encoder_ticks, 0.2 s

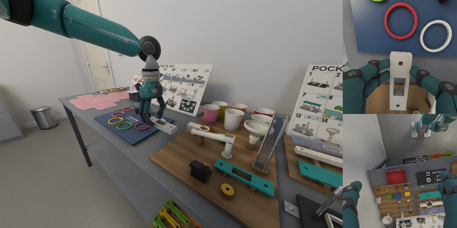R joints 99 103 -55 124 124 -106 -39, 285 -332 370, 0 0 -100, 0 100 0, 126, tips 0 -75 146, 12 74 147, -12 74 147. L joints 60 87 -66 108 -91 72 43, 399 394 73, 1 -1 -100, 99 12 0, 28, tips 0 24 145, 12 -22 146, -12 -22 147. Torso joints 481. Base. Head 46 24. Camera 172 66 271, 64 66 -41, 72 -70 0
3171,3225,1427,3462,3462,839,1605,126,0,-75,146,12,74,147,-12,74,147,2730,3043,1302,3282,1008,2865,2538,28,0,24,145,12,-22,146,-12,-22,147,481,0,0,2048,2570,2321

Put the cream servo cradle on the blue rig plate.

3171,3224,1427,3462,3462,838,1605,126,0,-75,146,12,74,147,-12,74,147,2703,3106,1316,3225,1063,2851,2413,14,0,5,138,12,-8,142,-12,-6,142,481,0,0,2048,2569,2321
